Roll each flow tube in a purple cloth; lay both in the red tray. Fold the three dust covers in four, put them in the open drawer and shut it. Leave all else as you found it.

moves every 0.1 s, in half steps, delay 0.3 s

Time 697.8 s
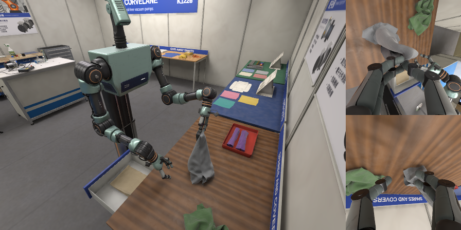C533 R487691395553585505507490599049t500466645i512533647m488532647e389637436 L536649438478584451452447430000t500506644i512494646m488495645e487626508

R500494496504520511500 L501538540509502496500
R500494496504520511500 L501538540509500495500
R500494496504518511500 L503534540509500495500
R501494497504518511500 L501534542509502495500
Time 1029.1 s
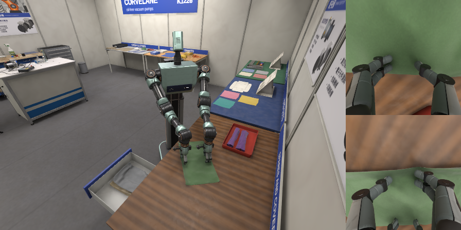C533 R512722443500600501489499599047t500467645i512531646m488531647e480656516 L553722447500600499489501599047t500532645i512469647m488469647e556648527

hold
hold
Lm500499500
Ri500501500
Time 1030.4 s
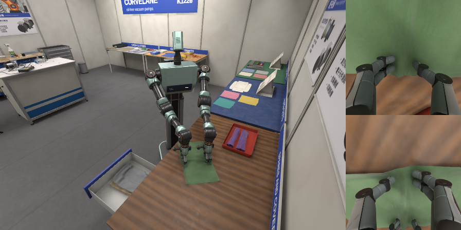C533 R512723443500600501489499599034t500475645i512526646m488526646e480656515 L553723447500600499489501599035t500527645i512476647m488475646e556647526

Rt500505500i500496500m500496500 L500504504497500499500t500496500i500505500m500504500
Rt500505500m500496501 Lt500496500i500505500m500504500
Rt500505500i500496501 Lt500496500i500505500m500504500
Rt500505500i500496501m500496500 Lt500495500i500505500m500504500
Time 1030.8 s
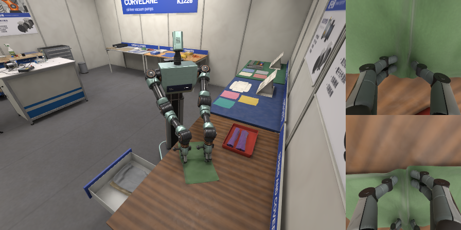C533 R512723443500600501489499599025t500480645i512522646m488523646e480656515 L553723447500600499489501599027t500524645i512481647m488479646e556647526

R500502500501500502500t500505500i500496500m500495500 Li500506500m500504500
Rt500505500i500495500m500495500 Lt500495500i500506500m500504500
R498502501500500500500t500505500i500495500m500495500 Lt500495500i500506499m500504500
Rt500505500i500495500m500495500 Lt500495500i500507499m500504500
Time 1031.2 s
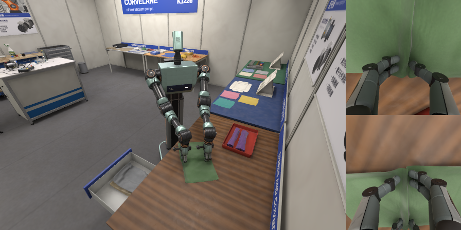C533 R512723444500600501489499599016t500486646i512518647m488520647e480656515 L553723447500600498489502599019t500521645i512485647m488484646e556648527

Rt500506500i500495500m500495500 Lt500500499m500505500
Rt500506500i500495500m500494500 Lt500501500i500506500m500505500
Rt500502499i500494499 Li500506500m500505500
Ri500493499m500493499 Li500506499m500505500
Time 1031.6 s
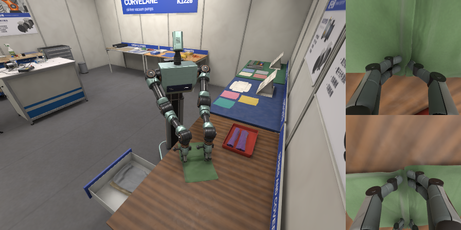C533 R512723443500600502489498599007t500490646i512514647m488515647e480655515 L553723447500600498489502599011t500517646i512490647m488488647e556648527

Rm500497499 Li500507499m500505500
Ri500494500 Lm500505500
Ri500494499 Lm500506500
R498504501i500498499m500497499 Lt500499500i500502499m500501500
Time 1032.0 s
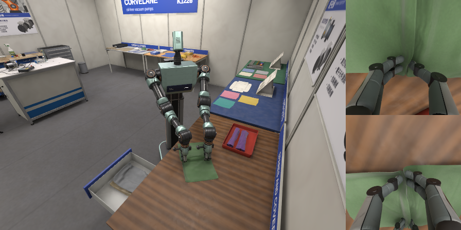C533 R512722443500600502489498599004t500490647i512510647m488513648e480655515 L553722447500600498489502599008t500519646i512494647m488493647e556648527

Rt500513494i500491495m500490496 Lt500489496i500509496m500508496
Rt500522489i500484492m500483493 Lt500479491i500516492m500515492
Rt500527484i500479489m500479490 Lt500473487i500521488m500520489
hold
hold
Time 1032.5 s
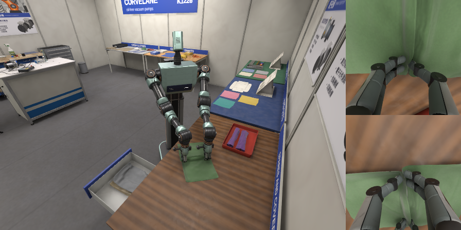C533 R512723443500600502489498599002t500491646i512508647m488512647e480655514 L553722447500600498489502599004t500518645i512497647m488496647e556648527

hold
hold
hold
hold
